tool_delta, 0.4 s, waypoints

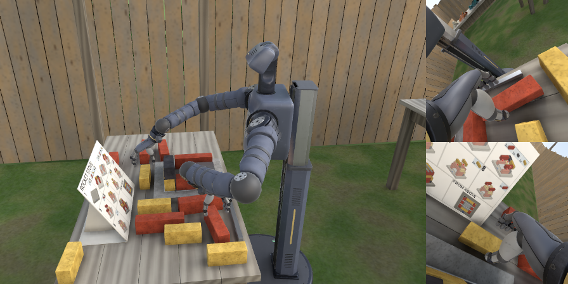R -345 843 1529, 0 100 0, -99 0 -12, 72, tips 15 3 124, 21 90 126, 4 91 125, -13 91 121, -28 92 108. L 16 844 1137, -1 100 0, -95 -1 -30, 72, tips 15 -3 125, 21 -90 125, 4 -90 125, -13 -90 121, -28 -93 108. Base. Camera 951, 0 43 90, 100 0 0

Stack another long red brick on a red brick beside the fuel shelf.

R501500551500500500485t500508500i500493500m500491500r500490500l500490501 L500500500500500500501t500500500i500500500m500500500r500500500l500501500 B500500500
